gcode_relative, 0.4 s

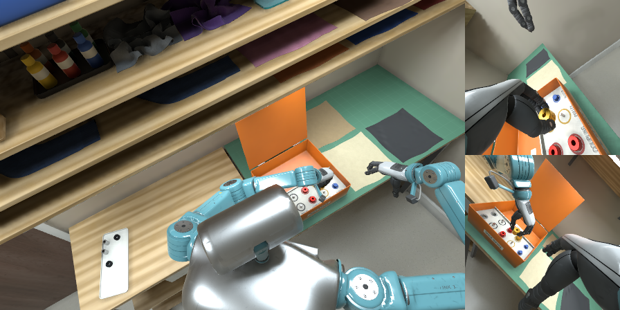R 471 -328 262, 0 0 -100, 63 78 0, 96, tips 15 -12 123, 21 106 124, 4 106 125. L 477 -134 143, 0 1 -100, -83 56 0, 22, tips 17 -27 124, 21 -63 126, 5 -64 125. Base. Camera -56 -77 1178, 48 29 -83, 29 -94 -16

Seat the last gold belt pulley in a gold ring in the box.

T2 G91 G1 X4.5 Y-16.9 Z-31.9 A0.0 B0.0 C0.0 S6.7
